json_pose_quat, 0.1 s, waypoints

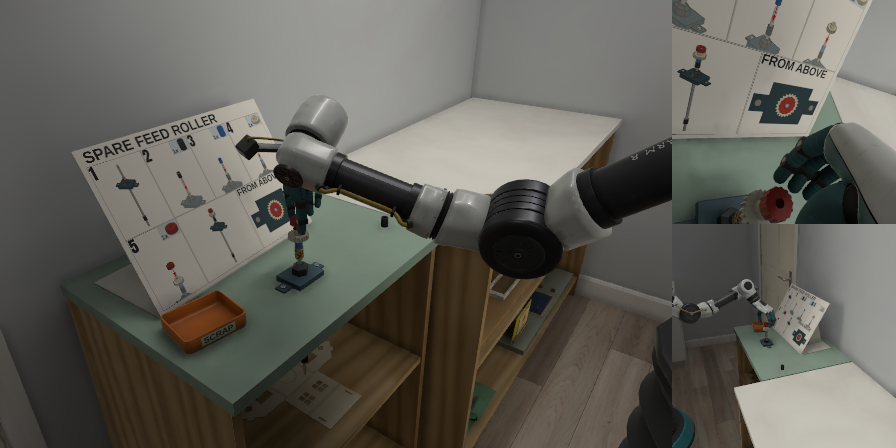R 579 -486 124, 0 0 -100, 43 -90 0, 41, tips 16 17 125, 21 73 125, 4 73 125, -12 73 122, -27 76 110. Base. Camera 377 288 524, 15 -88 -46, -99 -17 -1
{"arm": {"position": [0.579, -0.486, 0.124], "rotation": [0.000, 0.975, 0.221, -0.001], "gripper": 0.041, "thumb": [0.016, 0.017, 0.125], "index": [0.021, 0.073, 0.125], "middle": [0.004, 0.073, 0.125], "ring": [-0.012, 0.073, 0.122], "little": [-0.027, 0.076, 0.110]}, "base": [0.000, 0.000, 0.000]}

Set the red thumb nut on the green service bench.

{"arm": {"position": [0.580, -0.484, 0.125], "rotation": [0.000, 0.975, 0.222, -0.001], "gripper": 0.039, "thumb": [0.015, 0.020, 0.124], "index": [0.021, 0.074, 0.125], "middle": [0.004, 0.074, 0.125], "little": [-0.028, 0.075, 0.110]}}
